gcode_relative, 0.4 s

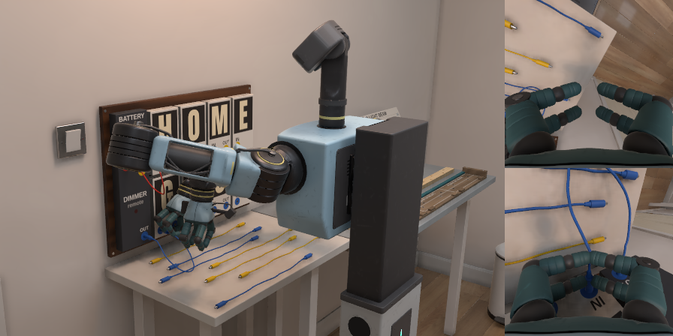R 565 57 61, 7 50 -87, 0 87 50, 0, tips 19 -4 107, 19 6 108, -19 10 107, -19 -10 107. L 321 187 133, 1 16 -99, -43 89 13, 18, tips 19 17 109, 19 -17 109, -19 -17 109, -19 17 109. Base. Camera -662 1184 741, 60 -75 -27, -78 -63 1

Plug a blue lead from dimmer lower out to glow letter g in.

T1 G91 G1 X-0.8 Y0.3 Z0.1 A0.0 B0.0 C0.0 S21.6
T1 M100 (thumb) 0.0 -26.2 11.6
T1 M100 (index) 0.0 31.3 18.9
T1 M100 (middle) 0.0 26.0 18.4
T1 M100 (ring) 0.0 -27.5 18.4
T2 G91 G1 X-0.5 Y0.0 Z0.2 A0.0 B0.0 C0.0 S17.8
M100 (base) 0.4 0.0 0.0
